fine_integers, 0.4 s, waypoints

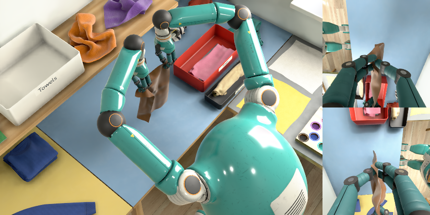R 491 -148 316, -4 0 -100, -100 0 4, 0, tips 0 -5 146, 12 5 147, -12 4 148. L 492 7 316, -2 0 -100, 100 0 -2, 0, tips 0 5 144, 12 -7 146, -12 -7 146. Base. Camera -261 687 1614, 39 -41 -82, -76 -65 -4
49142,-14761,31575,21995,-21980,-455,0,0,-504,14612,1152,480,14686,-1152,443,14792,49213,699,31552,-22094,-22142,303,0,0,509,14355,1151,-734,14559,-1152,-711,14582,0,0,0

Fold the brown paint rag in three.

49130,-15171,31575,21989,-22027,-462,47,0,829,13960,1152,-520,14248,-1151,-732,14219,49261,325,31514,-22101,-22126,320,45,0,-112,14052,1152,-83,14279,-1151,-117,14348,-107,105,74
